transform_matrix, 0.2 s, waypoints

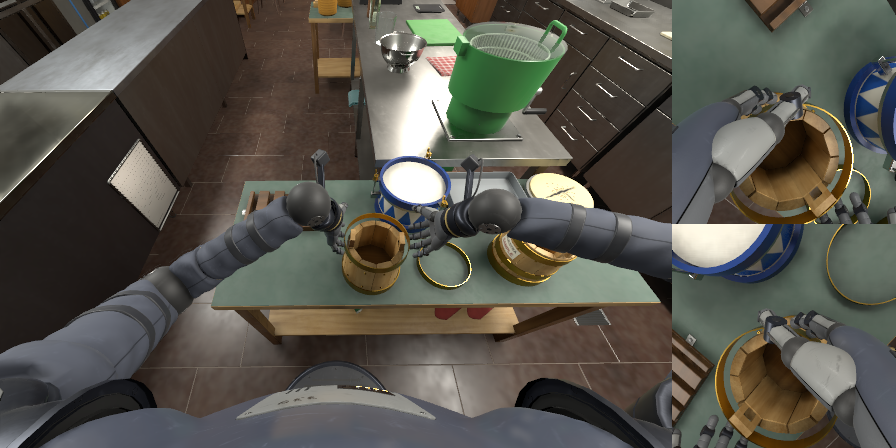R 458 -147 1039, 23 85 -48, 28 -53 -80, 32, tips 69 88 86, 32 130 109, 6 139 115, -21 131 110, -46 110 96. L 462 -70 1039, 16 -86 -49, -32 -52 80, 32, tips 69 -88 87, 32 -130 109, 5 -139 115, -21 -131 110, -46 -111 96. Base. Head 0 55. Camera 122 -1 1528, 58 0 -82, 0 -100 0
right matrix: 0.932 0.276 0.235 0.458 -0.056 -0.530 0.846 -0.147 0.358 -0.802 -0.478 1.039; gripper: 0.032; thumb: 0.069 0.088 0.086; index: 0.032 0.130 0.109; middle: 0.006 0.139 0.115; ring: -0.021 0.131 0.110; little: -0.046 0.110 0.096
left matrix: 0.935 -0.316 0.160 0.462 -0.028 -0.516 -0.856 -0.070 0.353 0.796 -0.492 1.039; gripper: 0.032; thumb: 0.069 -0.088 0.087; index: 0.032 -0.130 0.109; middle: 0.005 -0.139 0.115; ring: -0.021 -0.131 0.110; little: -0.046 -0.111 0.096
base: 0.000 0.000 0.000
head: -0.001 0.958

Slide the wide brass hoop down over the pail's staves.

right matrix: 0.931 0.284 0.229 0.456 -0.066 -0.487 0.871 -0.137 0.359 -0.826 -0.434 1.011; gripper: 0.017; thumb: 0.069 0.088 0.087; middle: 0.003 0.124 0.125; ring: -0.017 0.120 0.117
left matrix: 0.933 -0.325 0.155 0.460 -0.017 -0.470 -0.883 -0.078 0.359 0.821 -0.444 1.011; gripper: 0.017; thumb: 0.069 -0.087 0.087; middle: 0.002 -0.128 0.122; ring: -0.018 -0.116 0.120
